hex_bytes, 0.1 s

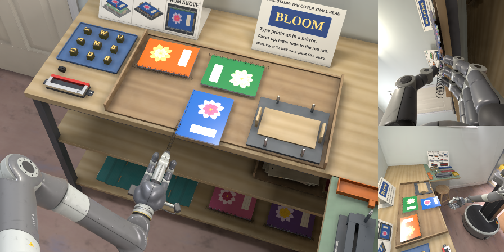R -91 1284 803, 30 0 95, -24 97 7, 10, tips 0 -19 176, 30 14 178, 0 14 179, -30 11 178. Base. Camera 1303, -1 81 59, 100 1 0

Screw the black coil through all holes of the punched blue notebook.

7FE7FC800804802A9AEBD8008008008007F2800800800800800800800800800800
